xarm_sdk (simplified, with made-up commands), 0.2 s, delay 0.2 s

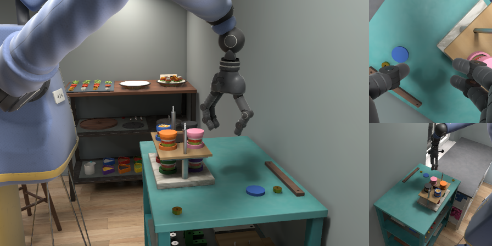R 683 -195 203, -3 3 -100, -71 70 4, 66, tips 0 -45 172, 15 43 173, -15 44 174. Base. Camera 454 -1282 530, 9 96 -27, 100 -9 0
arm.set_servo_cartesian([683.3, -194.5, 202.8, 177.6, -0.1, -134.5])
arm.set_gripper_position(368)
arm.move_thumb(0.0, -44.9, 172.1)
arm.move_index(15.2, 43.3, 173.3)
arm.move_middle(-15.2, 43.8, 173.7)
base.move(0.0, 0.0, 0.0)

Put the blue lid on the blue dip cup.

arm.set_servo_cartesian([738.4, -222.7, 120.9, 177.3, 0.3, -141.9])
arm.set_gripper_position(367)
arm.move_thumb(0.0, -45.3, 172.3)
arm.move_index(15.2, 43.6, 173.8)
arm.move_middle(-15.2, 44.2, 173.7)
base.move(0.1, 0.0, 0.0)
